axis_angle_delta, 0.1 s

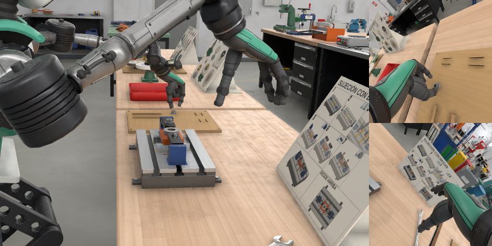R 467 -400 258, 0 1 -100, 100 0 0, 96, tips 15 -12 123, 21 106 124, 4 106 125, -13 107 122, -28 104 102. L 672 439 39, 1 -1 -100, -90 -43 0, 17, tips 15 -25 124, 15 -70 126, 6 -43 74, -10 -40 66, -21 -39 60. Base. Camera 32 -1099 437, 39 88 -27, 92 -39 4

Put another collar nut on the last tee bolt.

right position: 0.0 0.0 0.0
left position: -0.2 0.0 -0.1; rotation: 0.00 0.00 -1.00 9.5; thumb: 0.0 0.0 0.0; index: 0.0 0.0 0.0; middle: 0.0 0.0 0.0; ring: 0.0 0.0 0.0; little: 0.0 -0.1 -0.1
